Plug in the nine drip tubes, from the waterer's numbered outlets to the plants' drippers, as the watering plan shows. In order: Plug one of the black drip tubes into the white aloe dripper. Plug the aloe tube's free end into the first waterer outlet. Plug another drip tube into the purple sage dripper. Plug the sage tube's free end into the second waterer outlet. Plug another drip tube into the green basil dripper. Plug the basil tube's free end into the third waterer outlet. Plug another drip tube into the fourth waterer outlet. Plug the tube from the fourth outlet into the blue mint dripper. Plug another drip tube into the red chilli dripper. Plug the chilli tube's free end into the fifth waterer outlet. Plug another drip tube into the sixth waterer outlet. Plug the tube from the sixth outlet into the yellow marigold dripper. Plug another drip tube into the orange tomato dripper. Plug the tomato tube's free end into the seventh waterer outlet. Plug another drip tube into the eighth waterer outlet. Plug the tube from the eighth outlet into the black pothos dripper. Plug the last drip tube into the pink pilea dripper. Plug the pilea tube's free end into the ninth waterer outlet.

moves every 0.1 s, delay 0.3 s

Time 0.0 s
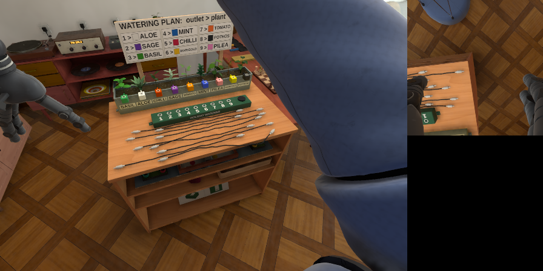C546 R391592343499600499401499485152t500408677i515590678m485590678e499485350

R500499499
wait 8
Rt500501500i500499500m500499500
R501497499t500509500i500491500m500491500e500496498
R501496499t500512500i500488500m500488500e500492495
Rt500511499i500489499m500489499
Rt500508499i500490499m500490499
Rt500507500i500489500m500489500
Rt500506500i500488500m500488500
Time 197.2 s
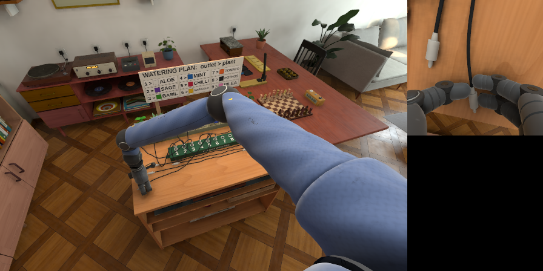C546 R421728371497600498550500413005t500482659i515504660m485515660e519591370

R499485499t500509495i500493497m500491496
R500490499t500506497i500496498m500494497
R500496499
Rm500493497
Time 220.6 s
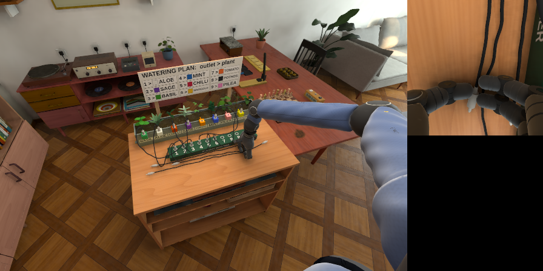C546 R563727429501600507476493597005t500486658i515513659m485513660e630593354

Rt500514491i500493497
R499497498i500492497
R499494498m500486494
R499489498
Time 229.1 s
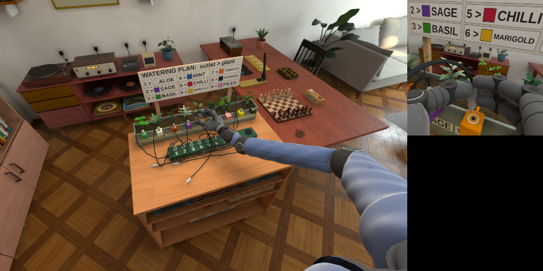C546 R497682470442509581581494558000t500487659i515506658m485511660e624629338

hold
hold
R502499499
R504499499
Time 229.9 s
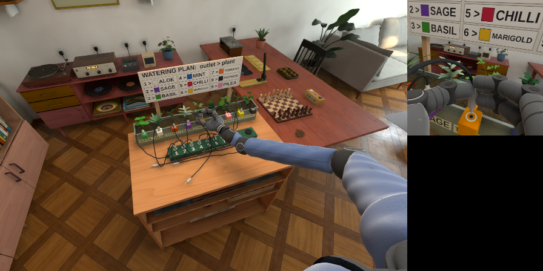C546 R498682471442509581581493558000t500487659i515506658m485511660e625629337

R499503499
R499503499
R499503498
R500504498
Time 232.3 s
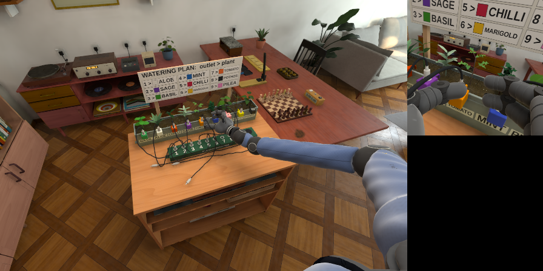C546 R513681464443519580579484560023t500476659i515522660m485522660e637621334

R495491448496494481500e520472494
R488504447495493482500e510481499
R485511449495492482500e503487503
R483515450495491482500e499491506
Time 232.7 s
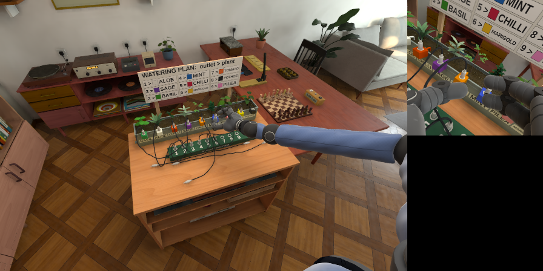C546 R519671448446538575567466566022t500477659i515522660m485522660e654602330

R483516452495491482500e494492510
R486513462494491482500
R490508474496489481500
R494503487505480477500
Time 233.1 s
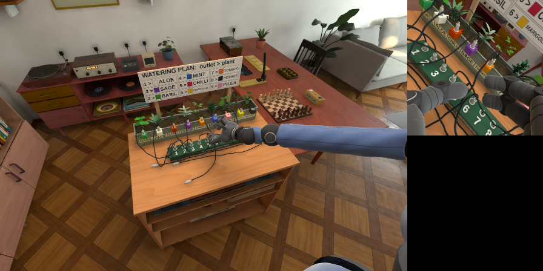C546 R514677426450556566550456575022t500477659i515522660m485522660e657596330

R497501495515470472500e494484513
R499499499520466470500e496481512
R499499499522465470500
R499498499522464471500
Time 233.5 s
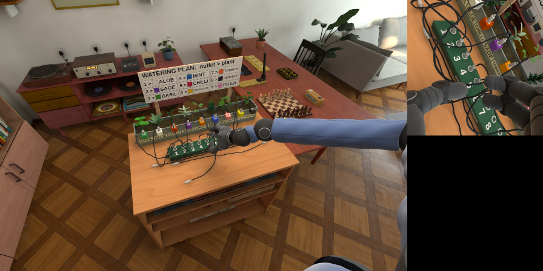C546 R511681417456568558516442580022t500477659i515522660m485522660e653592336

R498498499522464471500e497485508
R499499498522465470500
R499499499522465470500
R499499499522465471500e496484508
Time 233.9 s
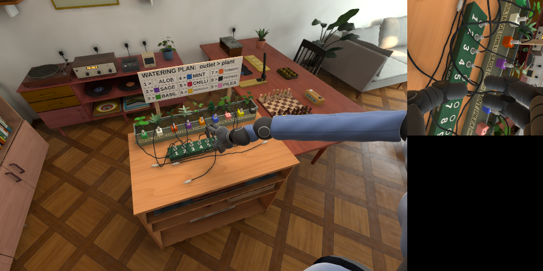C546 R511681417456569558451427548022t500477659i515522660m485522660e652585340

R499498499522465471500
R500498499522465470500
R500499498522465470500e495484508
R499499498522464470500
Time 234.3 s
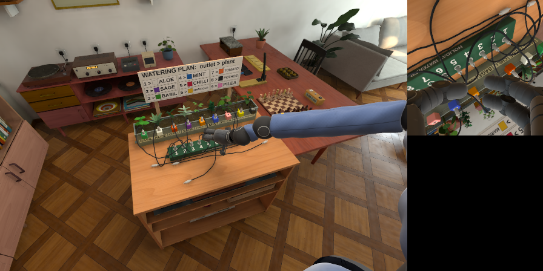C546 R511681417456569558413452490022t500477659i515522660m485522660e650578344

R499498499522464471500
R499499499522465471500e492483509
R500499499522465471500
R499498499522465470500
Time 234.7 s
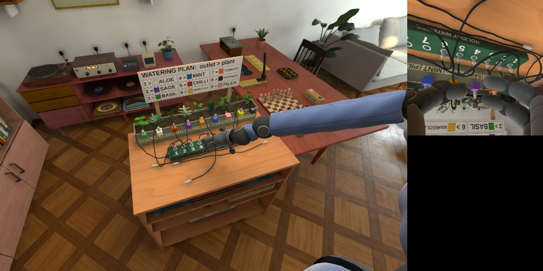C546 R511681417456569557422503437022t500477659i515522660m485522660e647571347

R499498499522465470500e491483509
R499498499520468473500e490483509
R500499499513481484500
R499499498504493495500
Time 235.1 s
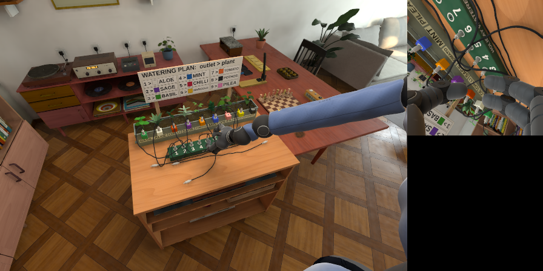C546 R511681417456569558474551418022t500477659i515522660m485522660e644564351

R500499498500499499500
hold
R497500497500499499500
R491501492497496493500e493501506
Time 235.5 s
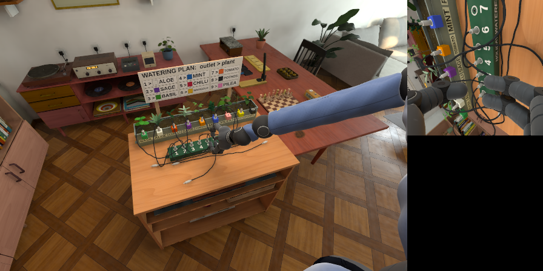C546 R511681417456569558505566425022t500477659i515522660m485522660e642560353

R484503484494492487500e481496515
R474506473493490485500e464490525
R466509464492490485500
R463512460491490485500
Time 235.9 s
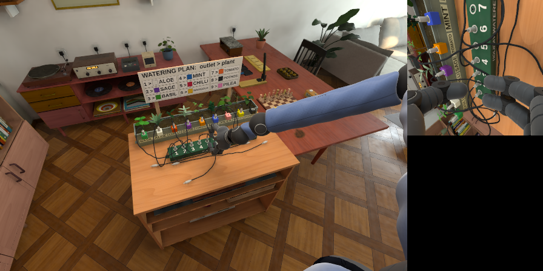C546 R509682415458573554512563424022t500477659i515522660m485522660e640560354

R463513460491489485500
R464517462491488485500e432493531
R467522464491488486500e431497527
R472532470490488486500
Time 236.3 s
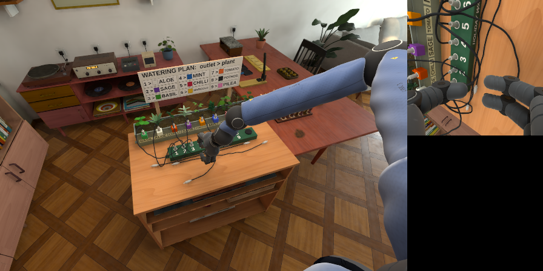C546 R496687400468586539536550421022t500477659i515522660m485522660e622556366

R478540477489488487500
R486543487489488488500
R494543494489487489500e457520506
R498536499489487490500e464523503
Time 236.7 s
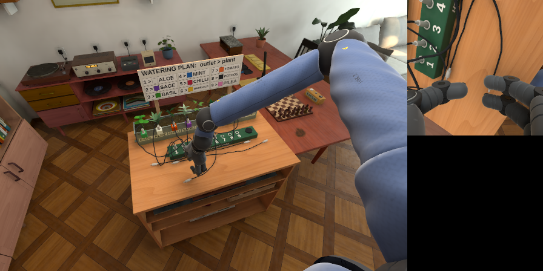C547 R484697386480595522558530424022t500477659i515522660m485522660e594553377

R497527501490488491500e476528500
R499519499492491493500e484526499
R499509500495495496500e487511500
R499503499
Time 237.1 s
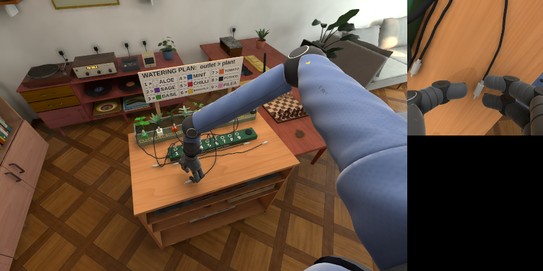C546 R482717383493600504575508434022t500477659i515522660m485522660e576564380

hold
hold
hold
hold
